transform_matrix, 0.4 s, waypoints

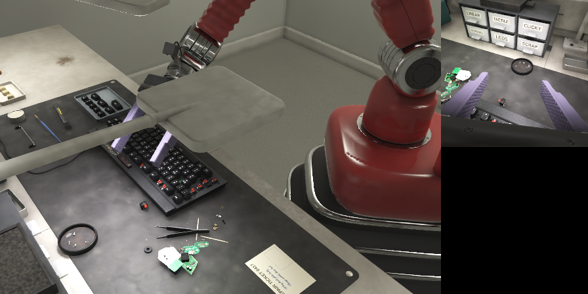R 585 277 116, 35 79 -50, 89 -45 -9, 92. Camera 350 953 651, 8 -80 -60, -99 -11 1
matrix: 0.297 0.889 0.347 0.585 0.412 -0.448 0.794 0.277 0.861 -0.093 -0.499 0.116; gripper: 0.092

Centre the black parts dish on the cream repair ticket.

matrix: 0.264 0.888 0.377 0.668 0.498 -0.460 0.735 0.403 0.826 -0.006 -0.563 0.049
